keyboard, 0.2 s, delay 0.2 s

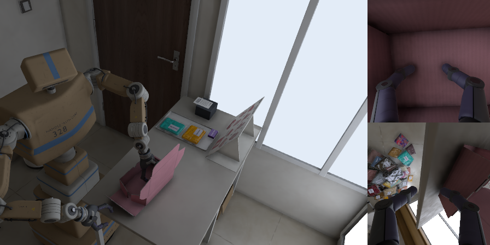R -222 1264 725, 58 72 37, 27 -60 75, 44, tips 0 -30 146, 0 30 147. L -41 1278 976, 26 95 -17, -58 1 -81, 52, tips 0 33 146, 0 -35 147. Base. Camera 1297, 7 66 74, 100 -10 0

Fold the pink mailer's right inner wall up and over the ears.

R> d2 w4 L> x15
